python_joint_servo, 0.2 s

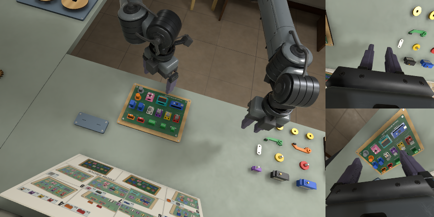R joints -19 1 -29 113 -57 -101 114, 214 -22 141, 0 0 -100, 49 87 0, 94. L joints -26 -7 13 120 -4 -93 -11, 273 299 132, 0 0 -100, 0 100 0, 30. Torso joints 625. Base. Camera 595 62 703, -45 -6 -89, -29 95 8
right.servo_j([-0.330, 0.009, -0.515, 1.966, -0.990, -1.754, 1.985])
right.gripper.move(0.094)
left.servo_j([-0.448, -0.125, 0.233, 2.094, -0.072, -1.628, -0.194])
left.gripper.move(0.030)
torso.move(0.625)
base.move(0.000, 0.000, 0.000)

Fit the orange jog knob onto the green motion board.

right.servo_j([-0.334, 0.002, -0.511, 1.967, -0.982, -1.757, 1.988])
